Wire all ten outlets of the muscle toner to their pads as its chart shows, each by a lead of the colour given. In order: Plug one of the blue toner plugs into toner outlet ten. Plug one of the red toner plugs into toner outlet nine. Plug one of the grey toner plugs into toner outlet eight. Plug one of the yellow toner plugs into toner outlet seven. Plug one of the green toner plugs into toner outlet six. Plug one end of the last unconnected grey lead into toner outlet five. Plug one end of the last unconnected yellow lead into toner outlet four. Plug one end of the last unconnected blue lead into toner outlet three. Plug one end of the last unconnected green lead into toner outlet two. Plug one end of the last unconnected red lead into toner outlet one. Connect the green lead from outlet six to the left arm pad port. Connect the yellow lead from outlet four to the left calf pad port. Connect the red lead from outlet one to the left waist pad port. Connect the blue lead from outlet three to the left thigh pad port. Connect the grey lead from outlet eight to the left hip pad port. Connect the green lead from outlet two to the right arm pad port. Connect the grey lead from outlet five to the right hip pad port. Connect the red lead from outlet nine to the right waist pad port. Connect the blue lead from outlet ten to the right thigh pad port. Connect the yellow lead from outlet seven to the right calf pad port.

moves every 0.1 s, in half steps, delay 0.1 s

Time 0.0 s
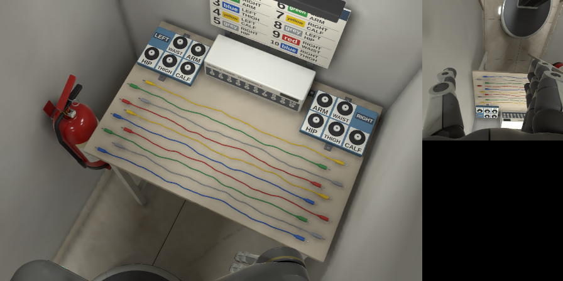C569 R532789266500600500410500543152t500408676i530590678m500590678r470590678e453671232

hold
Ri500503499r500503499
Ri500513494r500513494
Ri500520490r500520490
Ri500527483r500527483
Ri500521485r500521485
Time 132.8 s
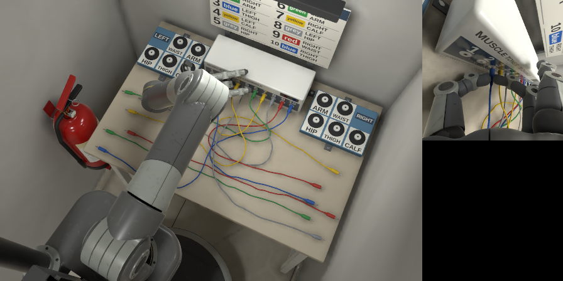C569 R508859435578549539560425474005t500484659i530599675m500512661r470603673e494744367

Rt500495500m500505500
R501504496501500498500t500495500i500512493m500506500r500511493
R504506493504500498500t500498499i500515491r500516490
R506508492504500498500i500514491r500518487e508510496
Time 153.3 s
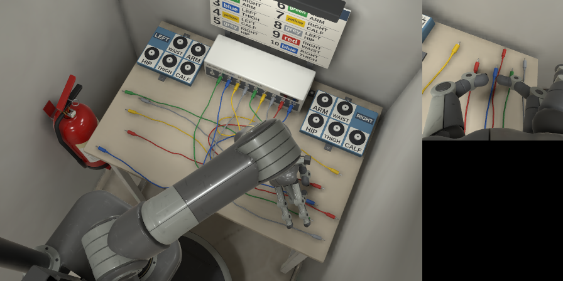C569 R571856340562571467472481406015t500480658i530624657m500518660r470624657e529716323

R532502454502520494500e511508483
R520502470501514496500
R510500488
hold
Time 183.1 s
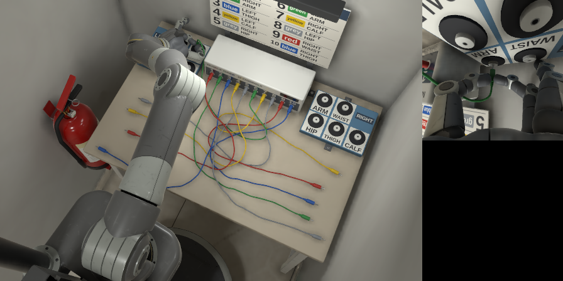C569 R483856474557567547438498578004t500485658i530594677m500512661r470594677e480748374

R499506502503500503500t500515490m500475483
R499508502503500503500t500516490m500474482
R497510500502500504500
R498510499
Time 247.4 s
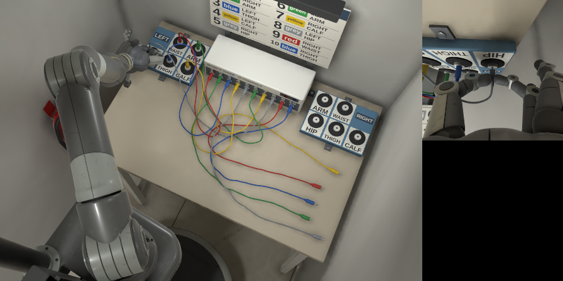C569 R441857471531567567410499543004t500485658i530595676m500513661r470595676e423727372

Rt500496500m500504500
Rt500494500i500504498m500506500r500504498
R503496505497500500500i500515492m500505499r500516492
R505494509494500501500t500497500i500517491m500503499r500517491
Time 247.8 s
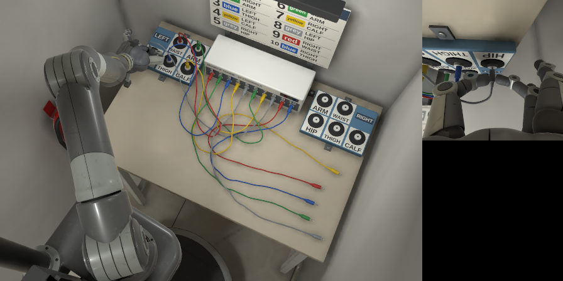C569 R441858471531567567410499543013t500481658i530597675m500517661r470597675e423727372

R505494512494500501500i500520487r500516490
R504494511494500501500t500506500i500518487m500495500r500517487
R502496507496500502500
Rm500495500
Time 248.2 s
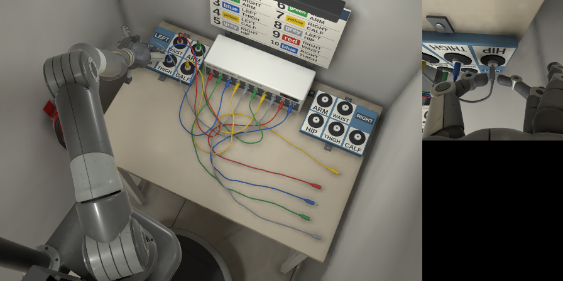C569 R442856473531570564410500543015t500480658i530618662m500518660r470617664e423727372

Rt500499500m500498500
R500502500t500504497i500498502m500490495r500499501
Rt500510493i500494505m500481488r500495504
Rt500516490i500492506m500475483r500491507
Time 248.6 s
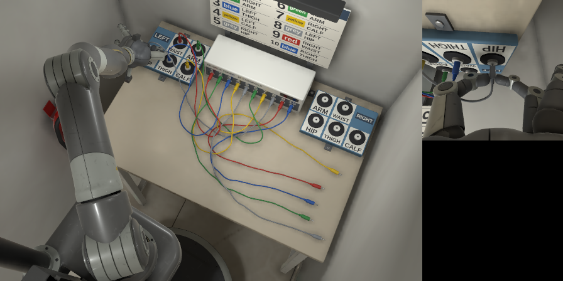C569 R442856473530571564410500543007t500483658i530624658m500513660r470624658e423727372

Ri500492506m500477484
R498502499t500516491i500492506m500476485r500492506
R498508496i500492505r500492505
R497514495i500492505r500492505
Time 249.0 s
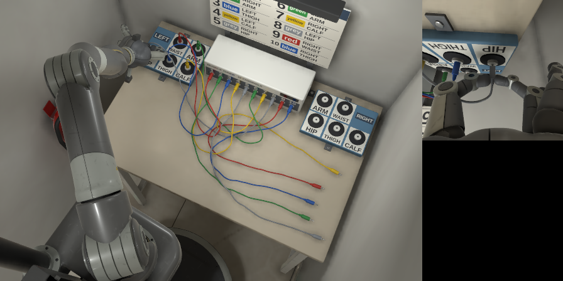C569 R442857473530571564410500543005t500485657i530613666m500512659r470614666e423727372

R498520496i500492505r500492505
R498526496i500492505r500492505
R498528496t500515492i500492505r500492505
R498528496i500492504m500475484r500491504
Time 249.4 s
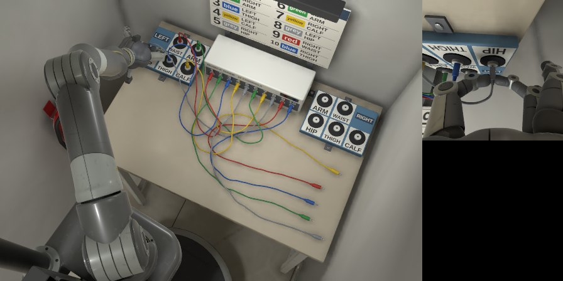C569 R442857473531570564410500543005t500485656i530604671m500513659r470605671e423728372

R497522497
R497522495i500496502r500495502
hold
hold
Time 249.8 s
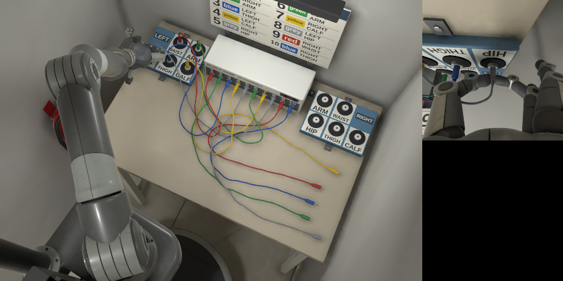C569 R442858473531570564410500543005t500485656i530596676m500513659r470595676e423729373

R497512497t500509496m500484492
R497504497t500502499i500501500m500496499r500501500
R497502497t500499500m500501500
R498504499t500498500m500502500
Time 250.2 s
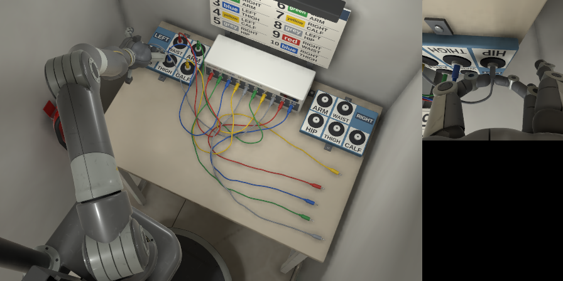C569 R442858473530571564410500543006t500484657i530597676m500513659r470596676e423728372

Rt500497499m500503499
hold
Rt500498499
hold
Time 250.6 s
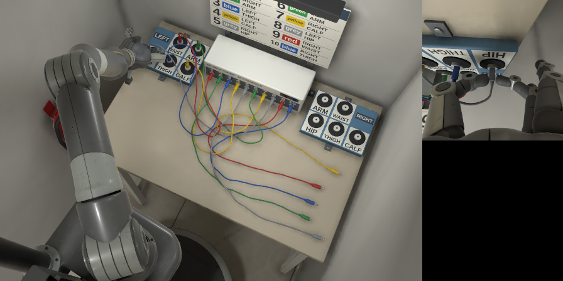C569 R442859473530571564410500543013t500481656i530597676m500516659r470596676e423728372

R500498500m500499500
R500496497t500501500
R498492493t500501501i500510494m500501501r500511494
R493482484t500500501i500514492r500516491
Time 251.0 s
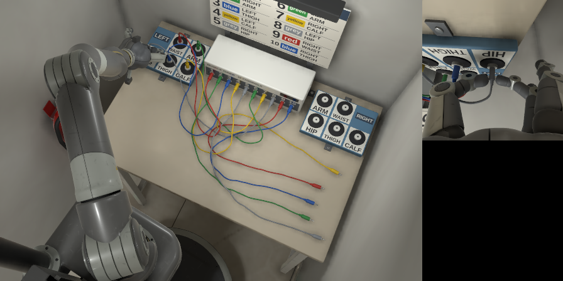C569 R442858473530571564410500543012t500480656i530597676m500516659r470596676e423728372

R487474474t500499501i500515490m500502501r500516490
R489460463500502500500t500499501i500515490r500516489e498452483
R496452451499504502500i500514490r500513490
R511448442497508503500i500510492r500510493
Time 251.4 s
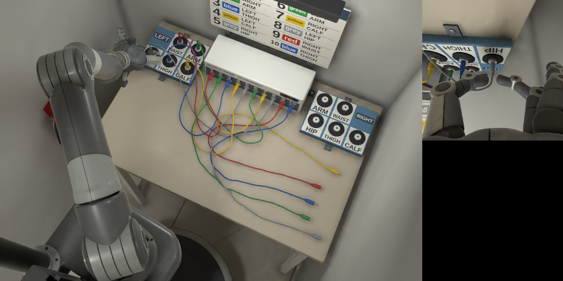C569 R439851466531571564410500543014t500480657i530617664m500518660r470617663e422720370

R528450435496512505500
R547456433495518506500i500503497r500503498
R563460433495522506500
R570464430495522506500
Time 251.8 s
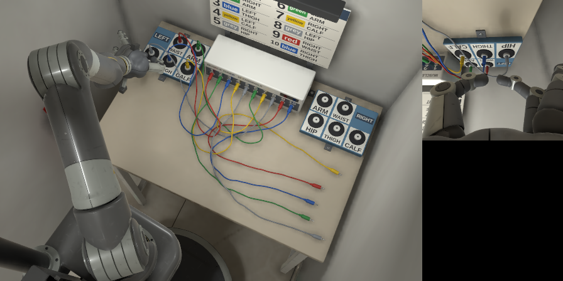C569 R446840452533573559415497552015t500480657i530624658m500518660r470625657e425705363

R572470427495524506500e530450473
R575476427495524506500
R575480427495524506500
R575486427495526506500
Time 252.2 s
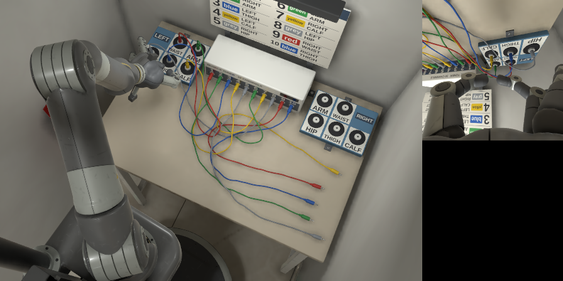C569 R462834436539577551425494566015t500480657i530625657m500518660r470625657e431694357

R574492426496526505500
R576496426496526502500
R575500427496526502500
R574502426497526503500e533484491
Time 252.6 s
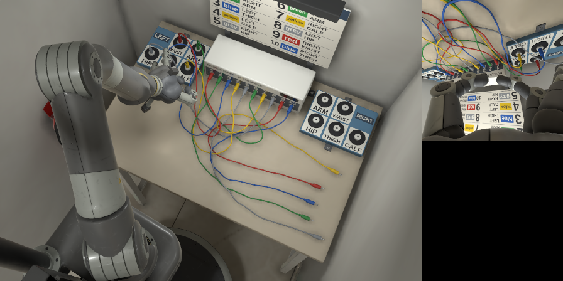C569 R480832417546580540441494580015t500480657i530625657m500518660r470625657e438686352

R574500426497524503500
R574500426499524502500
R572500425499526502500
R571502426497524500500
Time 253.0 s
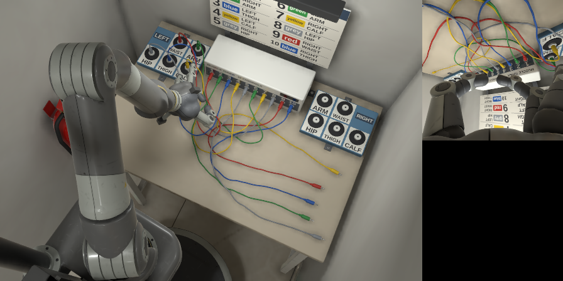C569 R495832403550581532455493589015t500480657i530625657m500518660r470625657e444684350

R574502426498524499500
R575500424500526497500
R572500425500526497500e539496493
R571500426500524497500e543498494
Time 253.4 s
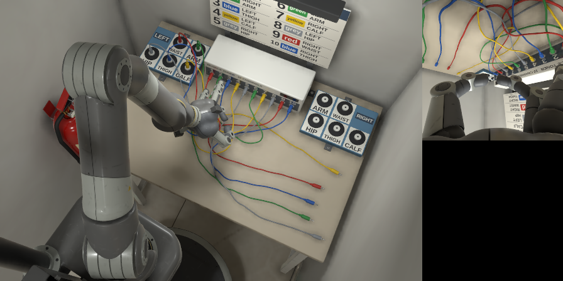C569 R511832386555580521472494596015t500480657i530625657m500518660r470625657e451683349

R571502426501524498500
R571504426501524498500
R571510426501524496500
R569518428502524494500
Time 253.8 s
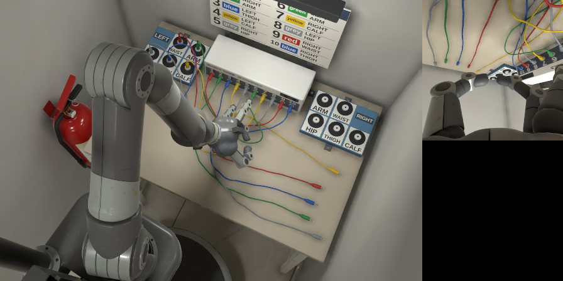C569 R527833369560580511490493599015t500480657i530625657m500518660r470625657e461682348

R567522428502522494500
R565526427502522494500e561530511
R565530424502522494500e565534509
R565530427502522494500e566538508
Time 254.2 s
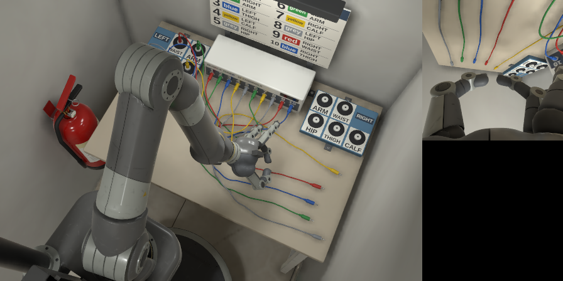C569 R542838353564577502508491599015t500480657i530625657m500518660r470625657e473688350

R565530427502522491500e566540505
R564528425502522491500
R561528426504520493500
R556524435505518491500
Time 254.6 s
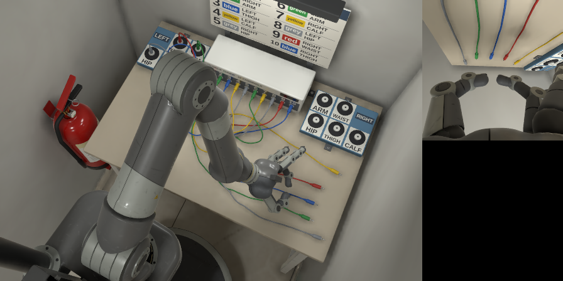C569 R556845336568573492524488596015t500480657i530625657m500518660r470625657e488697351

R548522444504516493500
R534516461501510496500
R520510475501506496500
R507504488
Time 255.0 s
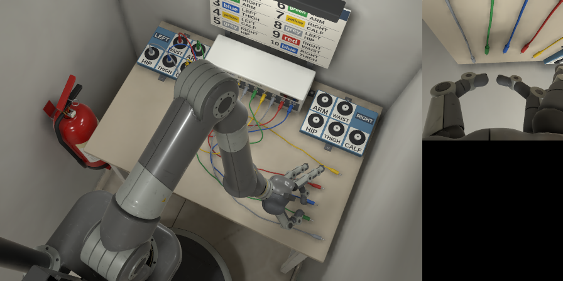C569 R566849325570570487533485593015t500480657i530625657m500518660r470625657e498704350

R501500496
hold
hold
R503516500
R506536499e523534506
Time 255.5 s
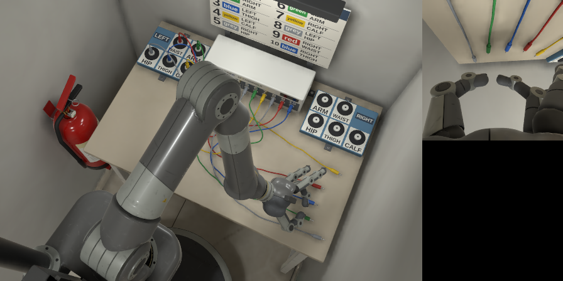C569 R567849324570570486534484593015t500480657i530625657m500518660r470625657e499705350

R510556500500502500500
R511568499
R508560499
R504544498
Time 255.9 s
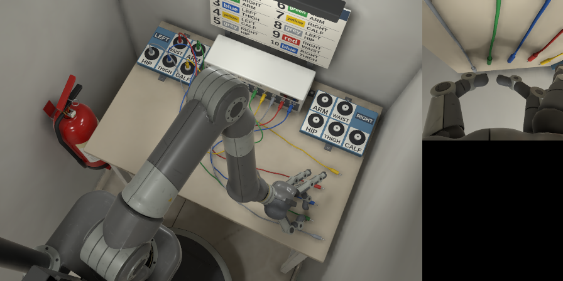C569 R569861324570570485535484592015t500480657i530625657m500518660r470625657e504717353

R501530498
R500518500t500504501m500496501
R499508502t500505501
Rm500495500
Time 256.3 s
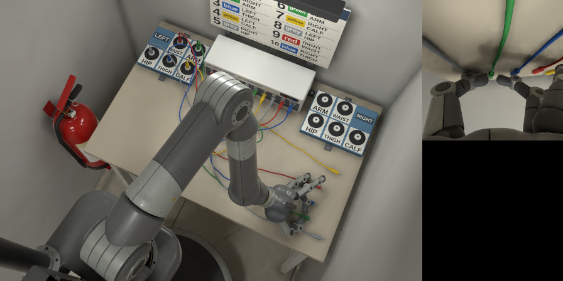C569 R569868324570569485535484592014t500480658i530625657m500517660r470625657e507724354

Rt500505500m500494500
Rm500495500
Rt500504500m500495500
Rt500503498i500499501m500495497
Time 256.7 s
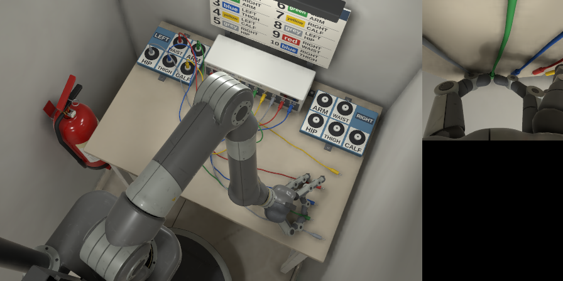C569 R569868324570570485535485593004t500484659i530625657m500512661r470625657e507724355

Rt500508495i500494505m500487492r500496503
Rt500512492i500493506m500481487r500493506
Rt500513492i500492506m500479487r500493506
Ri500492506r500492506
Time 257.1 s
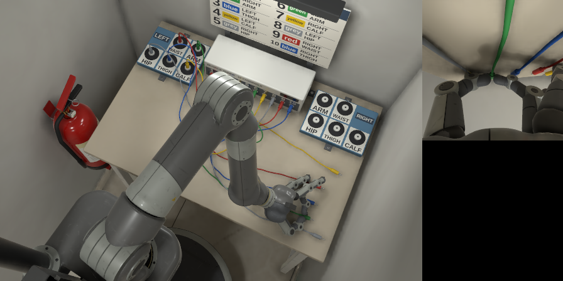C569 R569868324570570485535485593004t500484659i530620661m500511661r470621660e507724355

Ri500492506r500492506
Ri500492505r500492506
Rt500515490i500492505m500477484r500492505
R500494500t500517489i500492505m500475483r500493505
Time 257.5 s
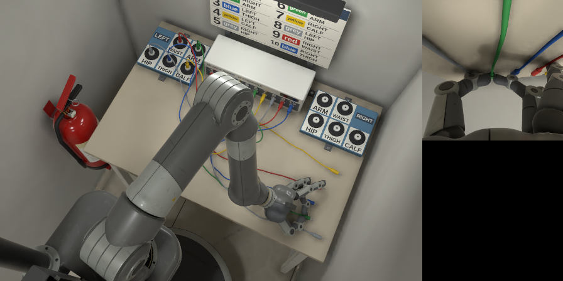C569 R569868324570570486534484593004t500484659i530612666m500511661r470611668e507724354

R502484501502502501500i500492505m500474482r500495503
R504466511505502504500i500492505r500496502e498456480
R508450525511504506500i500492505r500499500e499432466
R513436541521508509500i500491504r500498501
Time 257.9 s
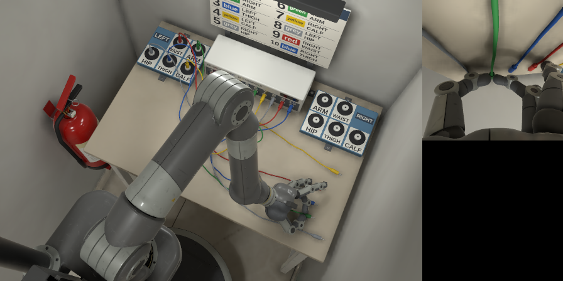C569 R569864325569571487535483592003t500484660i530605671m500511661r470604673e507719352

R515428554527510512500i500493503r500496502
R519426565531512515500
R522428575534512518500
R525436577536514519500i500499501r500497501
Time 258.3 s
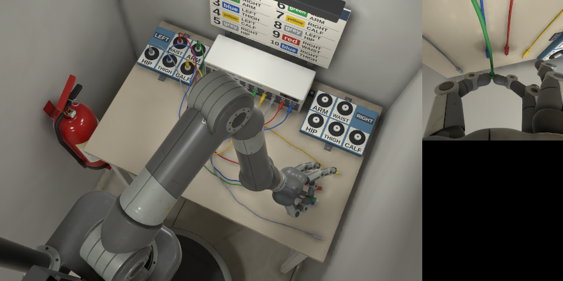C569 R572850337562578496544469584003t500484660i530596675m500511661r470600674e505700341

R525450583539516522500
R526468591542518524500r500497501
R527482597543520527500r500497501
R529492601543520530500
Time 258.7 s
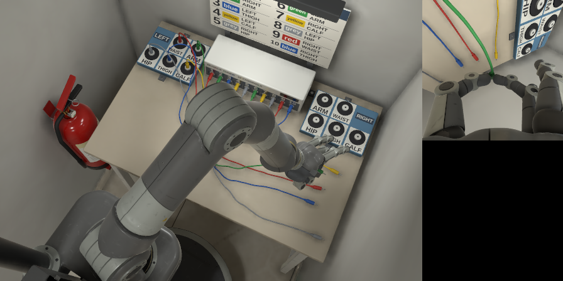C569 R577839356550586513559455567003t500484660i530595676m500511661r470597675e506690328

R529496604543520533500
R527500602543520535500
R527504602543520535500
R527512602541520536500
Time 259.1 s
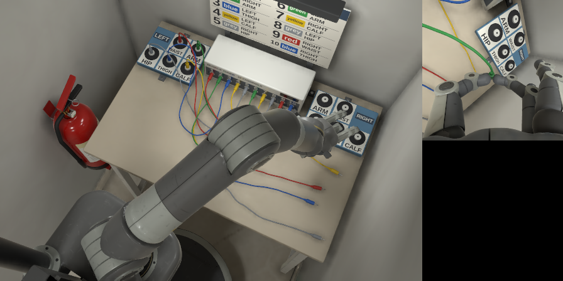C569 R583838379533589533579455541003t500484660i530595676m500511661r470595676e517695320

R527518602538520539500e557578490
R527522602538520542500e550588502
R527524600537520540500
R523526591534518538500
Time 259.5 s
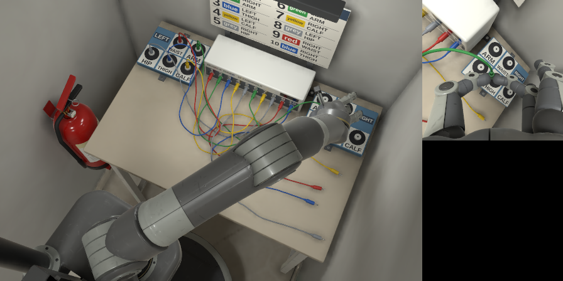C569 R588841402514583553595473517003t500484660i530595676m500511661r470595676e528711319

R521528579529514534500
R516528560523512526500
R510530542515508517500
R504528521508504509500
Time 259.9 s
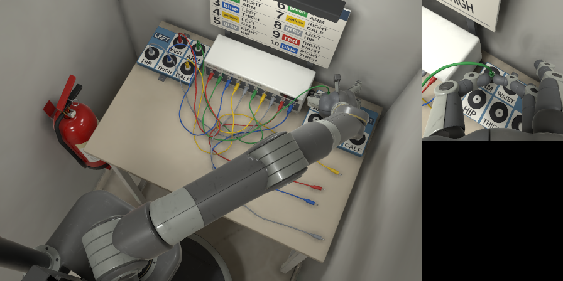C569 R593846419501574568600496503003t500484660i530595676m500511661r470595676e534732323

R501524506
R500516500503502500500
R500510500
R500506500
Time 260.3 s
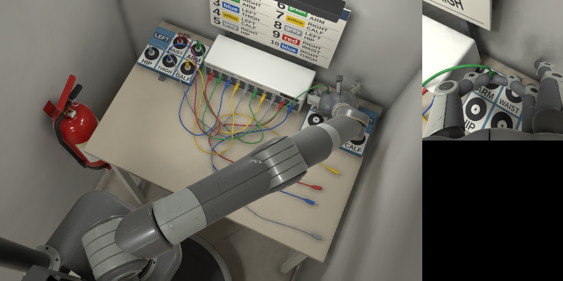C569 R593851422499571570600500501003t500484660i530595676m500511661r470595676e535739324

hold
hold
hold
R500504500503500503500
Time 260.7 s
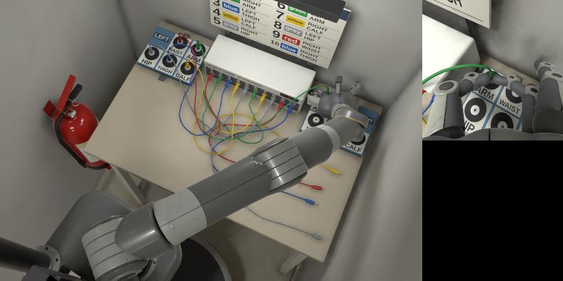C569 R593852422499571571600500501003t500484660i530595676m500511661r470595676e535740324

R501508498505500504500
R501512498506500502500
R501510498
R500510497503500497500
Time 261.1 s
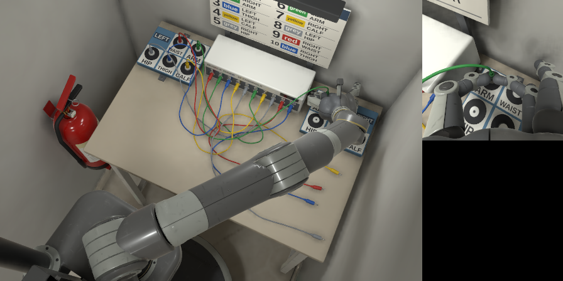C569 R593854422498568573600502501003t500484660i530595676m500511661r470595676e536742323

R497508500502500494500
R497508500499500494500
R498506499499500494500
hold
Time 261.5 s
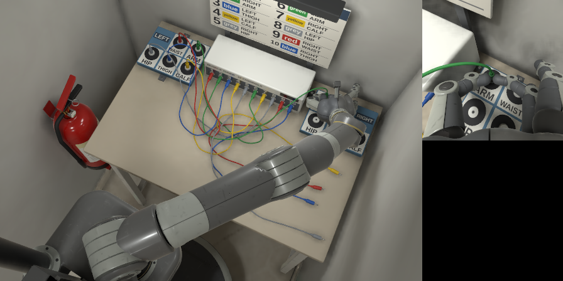C569 R593855422501568573600497501003t500484660i530595676m500511661r470595676e537743321

R500502500
Rt500518487m500475483
hold
hold
R500500500
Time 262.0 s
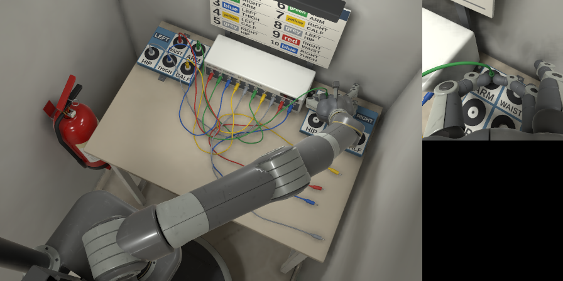C569 R593855422501568573600497501003t500484660i530595676m500511661r470595676e537743321

R500496500
R500494503500500503500
R500492503501500506500
R500492503501500508500
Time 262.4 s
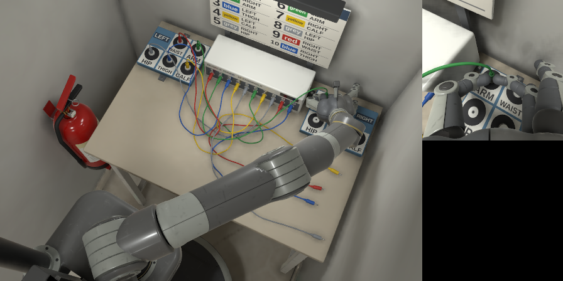C569 R593855422501568573600498501003t500484660i530595676m500511661r470595676e537743321

R500492503501500508500
R499496502499500504500
hold
hold
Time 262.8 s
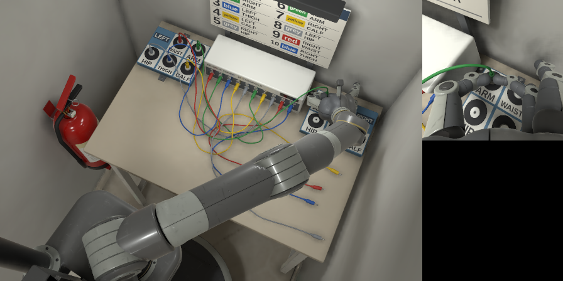C569 R593854422497568573600503501003t500484660i530595676m500511661r470595676e537744322

hold
R500502500
R500504500500500497500
R498506499499500494500
R498506499501500493500
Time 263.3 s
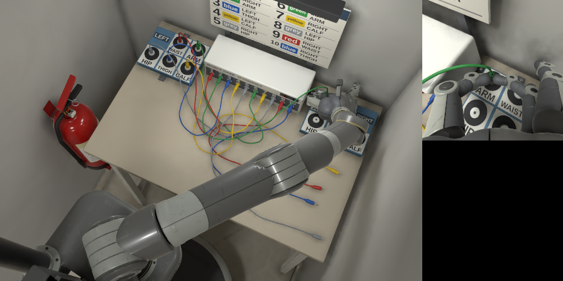C569 R593854422498568573600502501003t500484660i530595676m500511661r470595676e537744322

R497506500
R497506500500500497500
R499506502500500497500
hold
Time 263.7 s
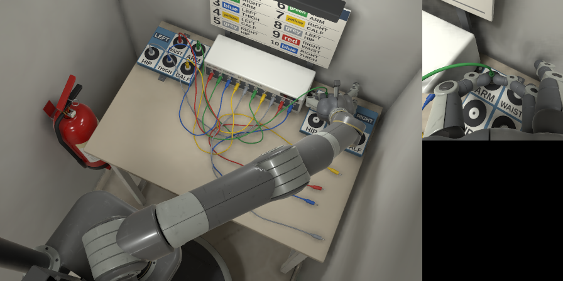C569 R593855422501568574600498501003t500484660i530595676m500511661r470595676e537743321

R498506499
hold
hold
R500502500
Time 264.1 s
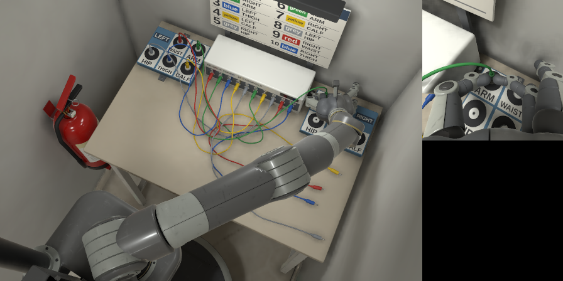C569 R593855422501568574600497501003t500484660i530595676m500511661r470595676e537743321

R500498500
R500492500
R502488501
R506494499
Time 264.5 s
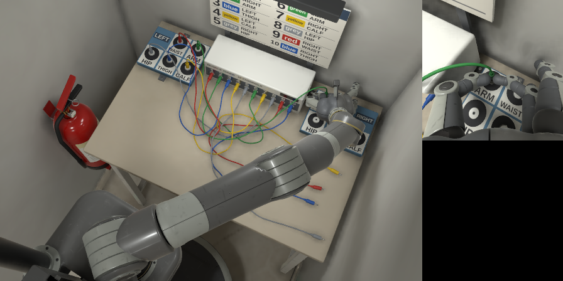C569 R593854422501568574600498501003t500484660i530595676m500511661r470595676e537742321

R507500501
R504506501
R503506500
hold
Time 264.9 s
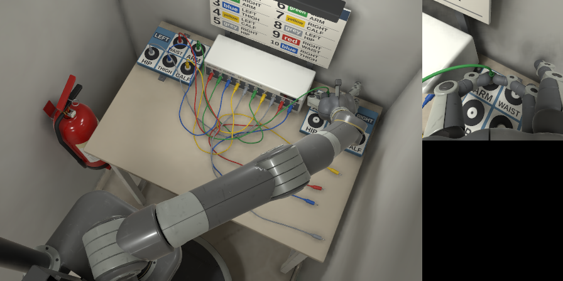C569 R594854422501568573600498501003t500484660i530595676m500511661r470595676e537743321

hold
R500500500
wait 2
R500498500
R500494500
R498494499500500503500
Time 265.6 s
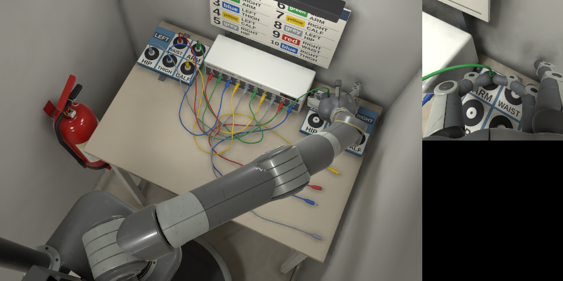C569 R594854422501568574600498501003t500484660i530595676m500511661r470595676e537743321

R494498498499500507500
R493500496499500507500
R494500498499500507500
hold
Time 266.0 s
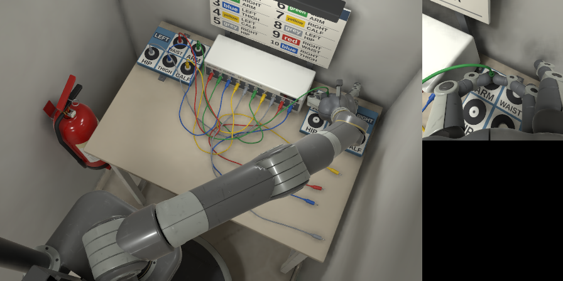C569 R593853422498568573600502501003t500484660i530595676m500511661r470595676e537743322

R497500500
hold
hold
R500502500501500498500
